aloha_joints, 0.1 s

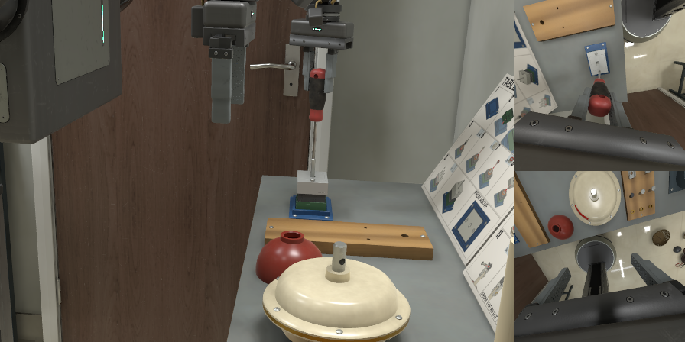R joints 123 22 -93 135 -74 28 -154, 362 -134 294, 0 0 -100, 0 -100 0, 110. L joints 131 44 -129 117 -70 21 45, 464 343 246, 0 0 -100, -93 37 0, 31. Torso joints 753. Base. Camera 475 -918 444, -9 95 -29, 99 11 4
[2.283, 0.775, -2.260, 2.044, -1.218, 0.365, 0.785, 0.28, 2.143, 0.391, -1.631, 2.355, -1.292, 0.484, -2.695, 1.00, 0.753, 0.000, 0.000, 0.000]

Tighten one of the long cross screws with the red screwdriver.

[2.292, 0.768, -2.286, 2.039, -1.193, 0.372, 0.277, 0.20, 2.144, 0.390, -1.631, 2.352, -1.292, 0.485, -2.697, 1.00, 0.753, 0.000, 0.000, 0.000]
